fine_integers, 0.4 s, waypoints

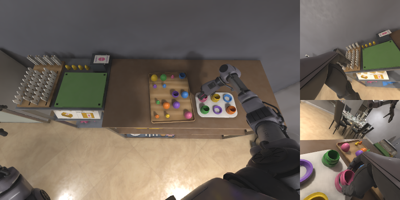R 337 -536 48, 0 0 -100, 9 100 0, 41, tips 15 18 124, 23 74 125, 5 74 125, -12 42 56, -28 39 51. L 594 426 366, 0 0 -100, -100 0 0, 96, tips 15 12 123, 26 -105 124, 5 -106 125, -16 -106 122, -40 -102 103. Camera 210 -28 851, 33 -19 -92, -49 -87 0
33668,-53576,4840,-1354,-31369,-73,4106,1513,1791,12406,2290,7368,12500,500,7426,12515,-1168,4200,5635,-2759,3947,5141,59385,42598,36581,-22209,22208,7,9600,1501,1197,12309,2592,-10542,12444,500,-10618,12530,-1612,-10633,12168,-3972,-10202,10319

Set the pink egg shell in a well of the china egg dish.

33616,-53605,4097,-1347,-31369,9,4327,1507,1666,12406,2290,7473,12494,500,7532,12515,-1145,4122,5680,-2738,3954,5134,59371,42567,36560,-22210,22219,0,9600,1500,1195,12310,2592,-10540,12445,500,-10617,12531,-1612,-10633,12168,-3972,-10201,10319
